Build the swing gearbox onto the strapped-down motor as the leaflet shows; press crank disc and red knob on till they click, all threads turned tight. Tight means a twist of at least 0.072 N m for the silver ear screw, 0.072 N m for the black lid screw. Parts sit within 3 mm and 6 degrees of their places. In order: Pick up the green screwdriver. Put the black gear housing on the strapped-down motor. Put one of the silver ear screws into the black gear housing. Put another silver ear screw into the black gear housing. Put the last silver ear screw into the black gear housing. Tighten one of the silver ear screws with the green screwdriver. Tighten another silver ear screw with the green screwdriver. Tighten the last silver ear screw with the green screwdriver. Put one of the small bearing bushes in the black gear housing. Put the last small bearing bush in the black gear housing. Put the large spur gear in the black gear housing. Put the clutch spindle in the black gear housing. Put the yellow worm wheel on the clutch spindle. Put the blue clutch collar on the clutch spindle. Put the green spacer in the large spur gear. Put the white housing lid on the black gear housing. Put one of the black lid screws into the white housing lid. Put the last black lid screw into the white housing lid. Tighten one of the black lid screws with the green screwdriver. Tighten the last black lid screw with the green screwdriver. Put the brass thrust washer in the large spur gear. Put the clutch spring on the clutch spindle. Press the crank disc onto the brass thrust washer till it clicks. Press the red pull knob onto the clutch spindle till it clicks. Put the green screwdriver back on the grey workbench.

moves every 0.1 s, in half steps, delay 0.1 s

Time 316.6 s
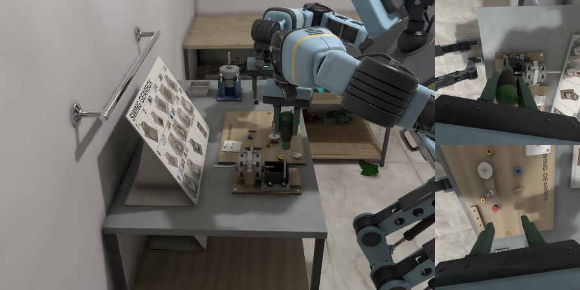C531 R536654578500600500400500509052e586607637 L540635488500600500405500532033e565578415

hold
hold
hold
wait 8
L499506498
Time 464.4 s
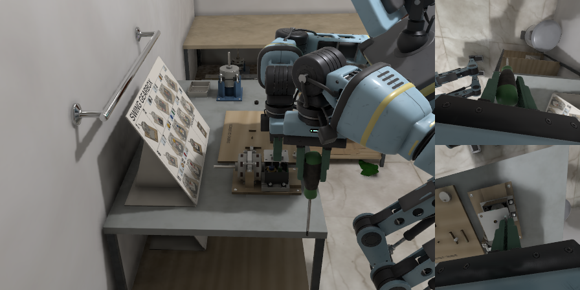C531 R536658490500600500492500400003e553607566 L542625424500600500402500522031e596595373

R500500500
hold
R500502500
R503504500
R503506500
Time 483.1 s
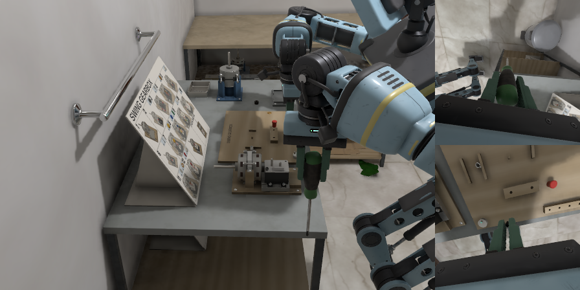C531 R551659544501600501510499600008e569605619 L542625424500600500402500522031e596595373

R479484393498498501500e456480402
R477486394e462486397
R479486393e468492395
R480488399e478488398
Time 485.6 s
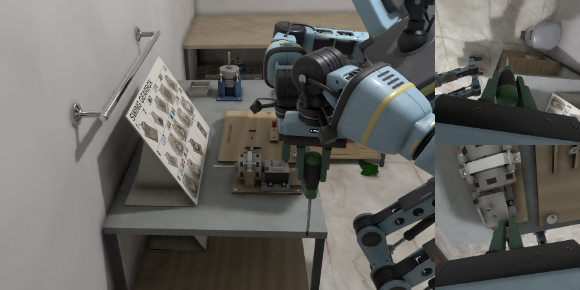C531 R543664501500600500509500600008e554606577 L542625424500600500402500522031e596595373

hold
hold
R499494498
R500490497
R500492497
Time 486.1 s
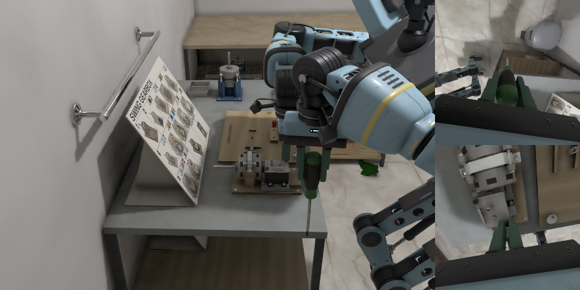C531 R543664501500600500509500600008e554606577 L542625424500600500402500522031e596595373

hold
hold
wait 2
R498502501
hold
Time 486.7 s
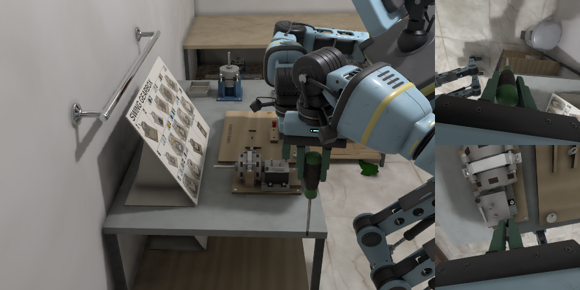C531 R543663500500600500509500600008e554605577 L542625424500600500402500522031e596595373

R500502503
R501504502
R500508500
R500510500
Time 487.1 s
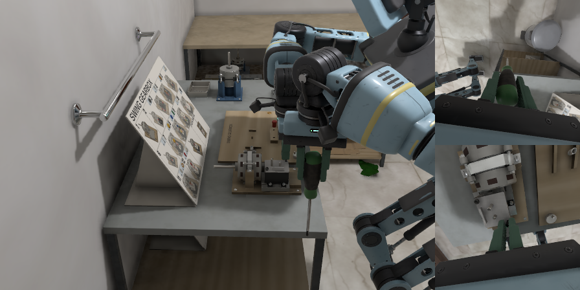C531 R543663501500600500509500600008e554605577 L542625424500600500402500522031e596595373

R500510500
R500510500
R500510500
hold
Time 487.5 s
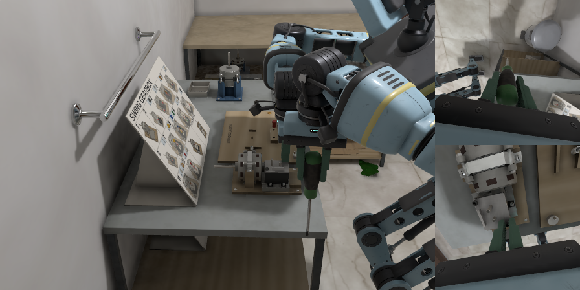C531 R542665501500600500509500600008e553607577 L542625424500600500402500522031e596595373

R500500500
hold
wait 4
R500500500500500500510
R500500500500500500507
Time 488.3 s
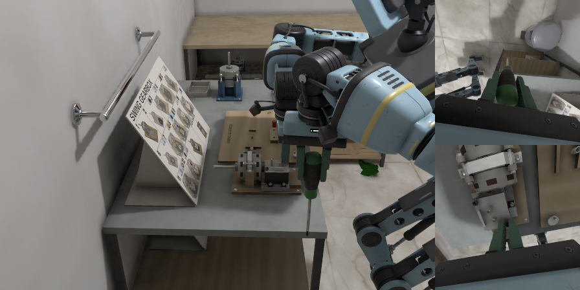C531 R542665500500600500509500600008e553607577 L542625424500600500402500522031e596595373

hold
R501484502
R501460504500500500538
R501452526500486500500
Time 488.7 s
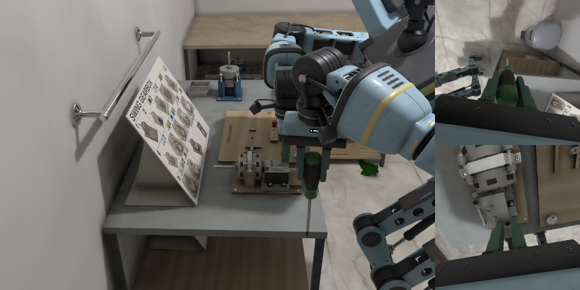C531 R543663501500600500509500600016e554606577 L542625424500600500402500522031e596595373

R502462559500464500500
R502474584500448500500
R503486598502444499500
R502490601502440499500
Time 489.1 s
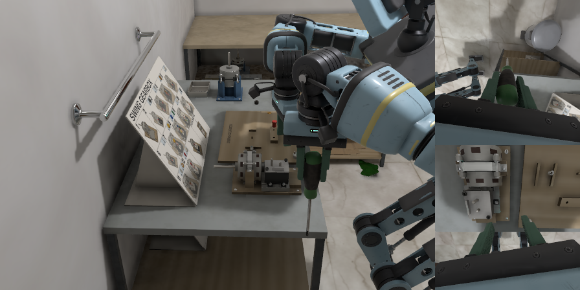C531 R543656514500600500480500598053e556603588 L542625424500600500402500522031e596595373

R502492601500440500500
R502492601500440500500
R503490603502440499500e546502590
R503490603502440499500e550500582 L500488507
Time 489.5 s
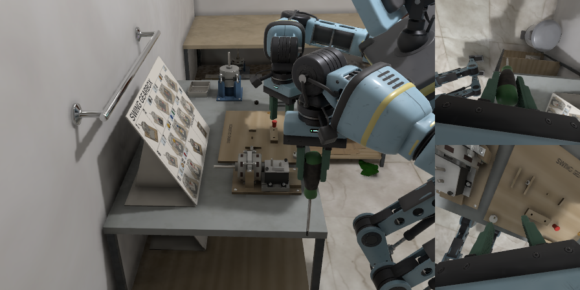C531 R543654536500600499440500580053e563605609 L542625424500600500402500522031e596595373

R502490601500440500500 L501474519
R502492601500440500500 L500472546
R502492601502440499500 L499484576
R502492597502440499500 L499496596
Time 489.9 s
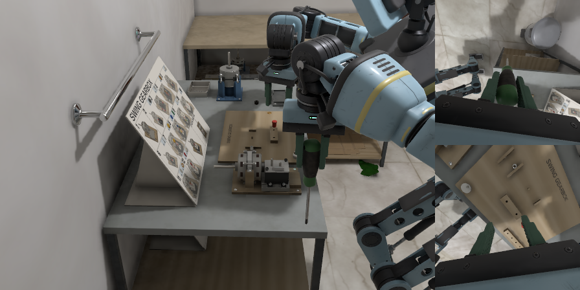C531 R544652559500600499411500546053e575607627 L542621431500600500402500522031e593592376

R502494594502440499500 L500500600e451466549
R502504572500454500500 L501500599e453466552
R501520543500476500500 L501498599e452468558
R499522520 L498500599e451472563
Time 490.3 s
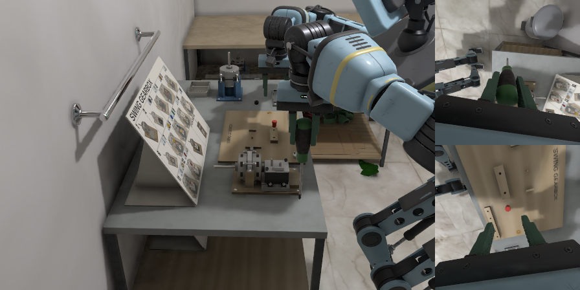C531 R545652576500600499401500510053e587609638 L543620452500600500402500522031e582585386

L498500599e455472568
R500502500501500502500 L500500598
L501498599
L501500599
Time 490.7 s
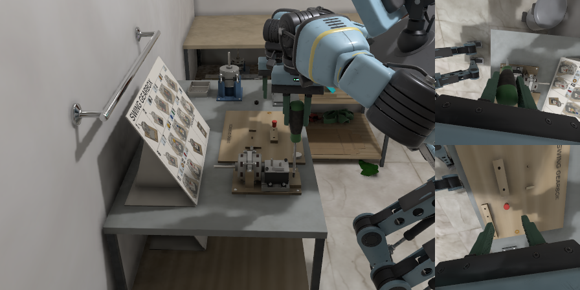C531 R545654578500600500400500509053e589611640 L543621471501600500402501522031e572579401

L500500600
L499500593e474482582
L499502586e481484577
L500510563500500503500
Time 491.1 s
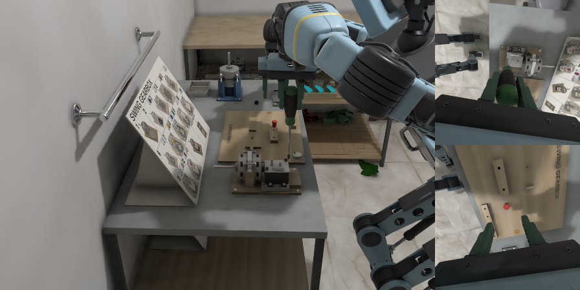C531 R545654578500600500400500509053e589611640 L543621493501600500402501522031e565575419

L500524534
L501522512
L501512502
L500502500
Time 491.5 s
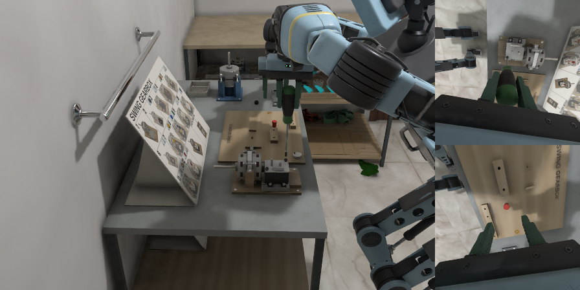C531 R545654577500600500400500509053e589611640 L543625502500600500402500522031e562575427

hold
hold
L499502498
L497504500
L497510500502498499500
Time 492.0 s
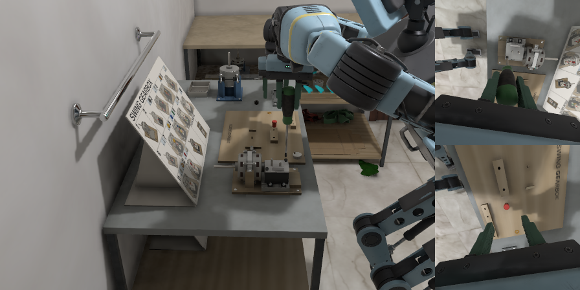C531 R545654578500600500400500509053e589611640 L543625502500600500402500522031e562575427

L500514500
L500512500
hold
L498504501
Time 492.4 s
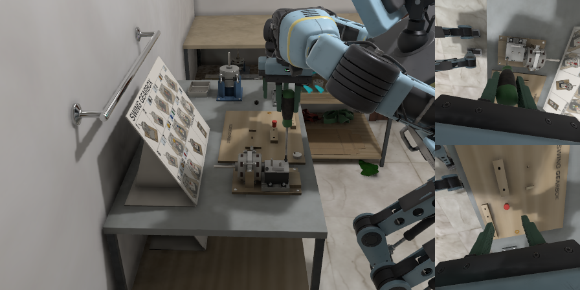C531 R545654577500600500400500509053e589611640 L543627502501600500402501521031e561577427

hold
hold
L500504500500548500500
L501504502502598499500e487524499
L500504500502616499500
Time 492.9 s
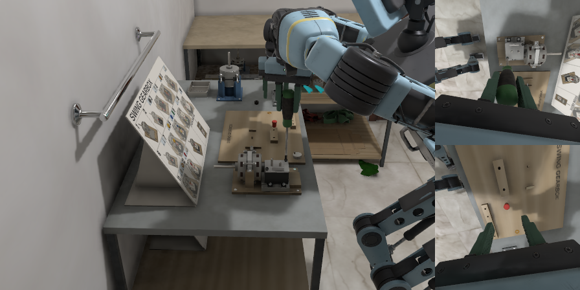C531 R545654578500600500400500509053e589611640 L543627502500600500410500544031e561578427

L501502502502616499500
L501502502502616499500e487528502
L501502502502616499500
L501502502502616499500
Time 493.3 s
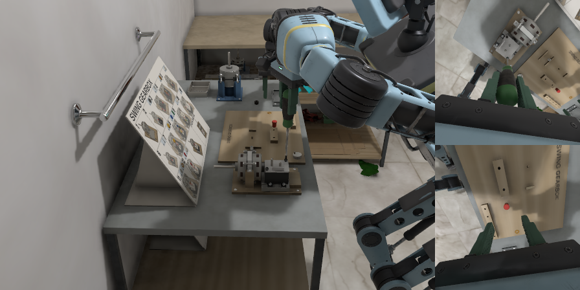C531 R545654578500600500400500509053e589611640 L543627502500600500476500597031e558584427

L501502502502616499500e490526502
L501502502502616499500
L503502500502616499500
L503502500502616499500e493522500
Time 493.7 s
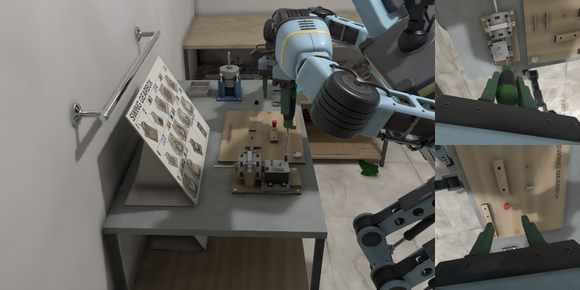C531 R545654578500600500400500509053e589611640 L543627502500600500558500581031e555589428

L503502500500616497500
L503502500500616497500
L502502499500616497500e492526503
L502502499500616497500
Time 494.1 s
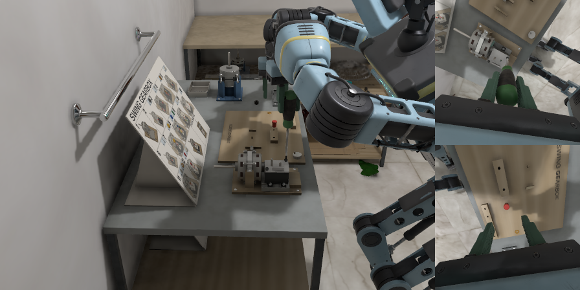C531 R545654578500600500400500509053e589611640 L544627502499600500600501508031e554594428

L502502499500616497500e495518503
L502502499500616497500
L500502497500616497500
L500502497500616497500
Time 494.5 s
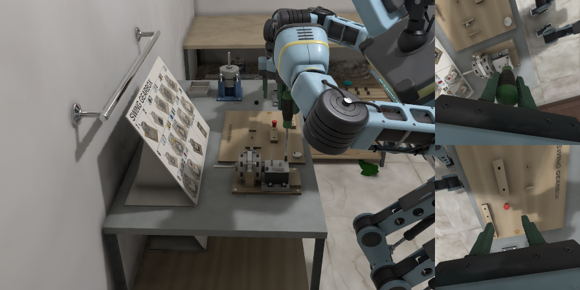C531 R545654578500600500400500509053e589611640 L544627502499600500571501430031e553599429

L499504498500614497500e496516505
L499504498499612498500
L499504498499606498500e498508501
L499504498499572498500
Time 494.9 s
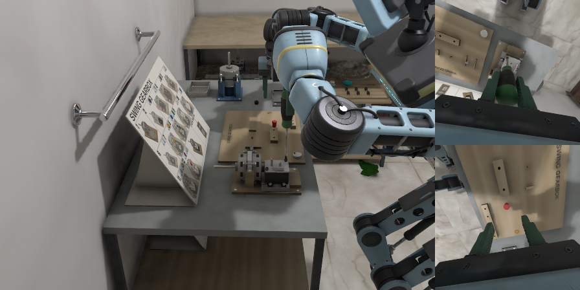C531 R545654578499600500400499509053e589610640 L543627502500600501505501400031e552603430

hold
hold
hold
Re501500502 L500496500e503482498
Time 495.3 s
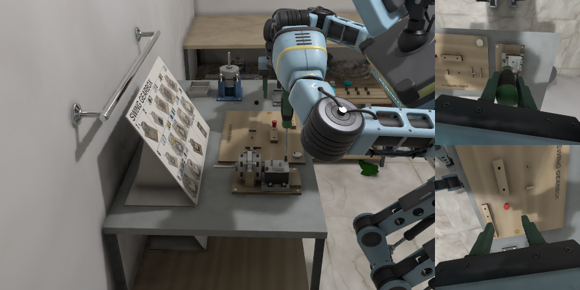C531 R545654578500600500400500509053e589611640 L543627502500600501473501404031e552603430

L500488500499492498500e507470495
L502488499498452501500e507472495
L503494500498408501500e505480497
L501498502498388501500
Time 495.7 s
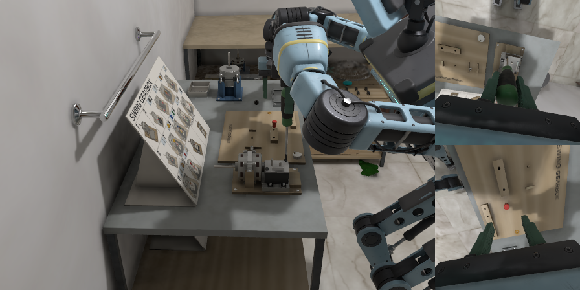C531 R545654578500600500400500509053e589611640 L544626502500600500498500400031e552599430

L498500501498386501500e507478493
L498500501500384500500
L501498502500384500500
L501498502498384501500e508476494
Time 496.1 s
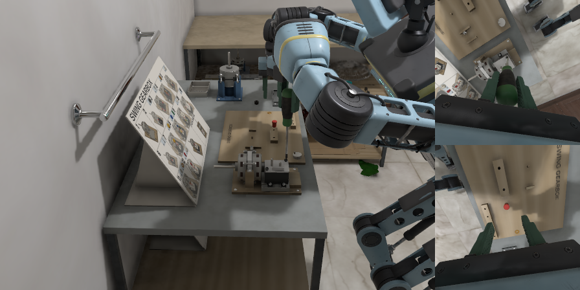C531 R545654578500600500400500509053e589611640 L543626502501600500566500425031e554595428

L501500502498384501500
L498500501498384501500
L498500501500384500500e509476496
L498498501500384500500
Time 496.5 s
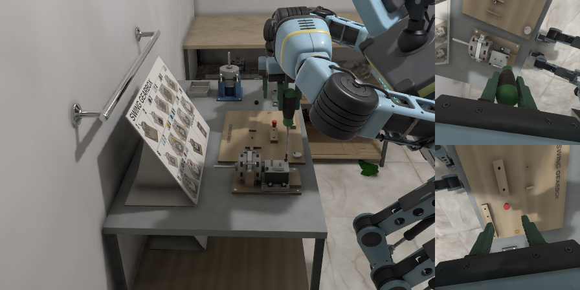C531 R545654578500600500400500509053e589611640 L543626502500600500599500512031e555590428

L500498500498384501500e512470496
L499500498498384501500
L497498500500384500500e513470498
L497500500500386500500
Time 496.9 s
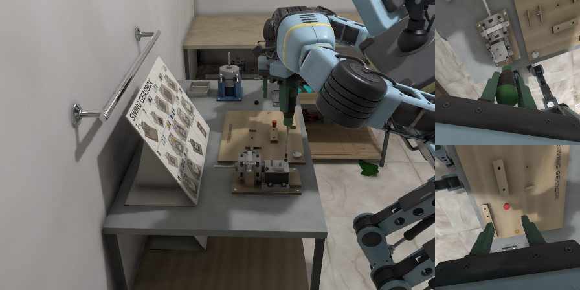C531 R545654578500600500400500509053e589610640 L543626502500600500555500584031e558584427

L499498498498384501500
L500498500498384501500e514472500
L500498500500384500500
L500500500500384500500e517468500
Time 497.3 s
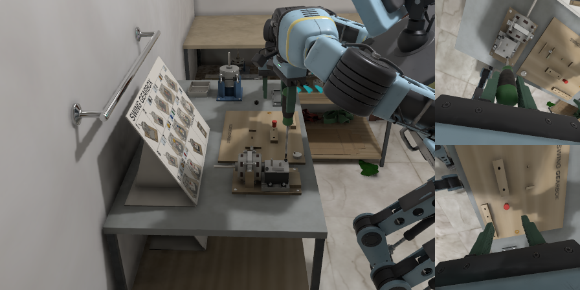C531 R545654578500600500400500509053e589611640 L543626502500600500472500596031e560578427

L499500498498384501500
L500498497498386501500e521466502
L500500497500394500500
L500500500500432500500
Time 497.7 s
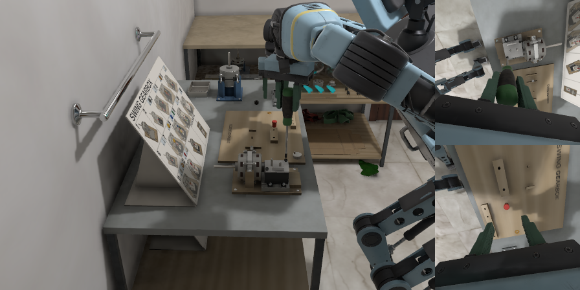C531 R545654578500600500400500509053e589611640 L543626502500600500409500542031e564571427

hold
hold
L500500500500500500500
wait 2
L502506499498500501500
L502512499
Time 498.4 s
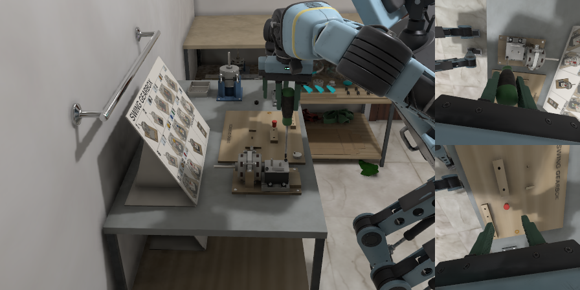C531 R545654578500600500400500509053e589611640 L543626502500600500402500522031e566569428

L502510499e493510497
hold
L500502500
hold
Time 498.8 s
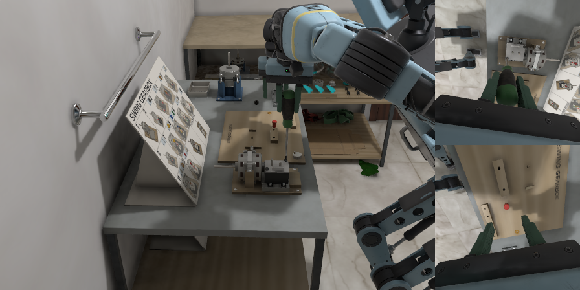C531 R545654578500600500400500509053e589610640 L543627502500600500402500522031e565571427

hold
L500502500500548500500e479536495
L500502500500596500500
L500504500500612497500
L498504501500614497500e484530499
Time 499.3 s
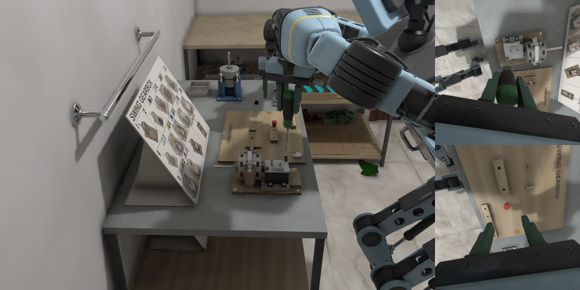C531 R545654578500600500400500509053e589611640 L543627502499600500416500554031e562576427

L500504500500616497500
L501504502500616497500
L501504502500612497500e491518501
L503504500500608497500
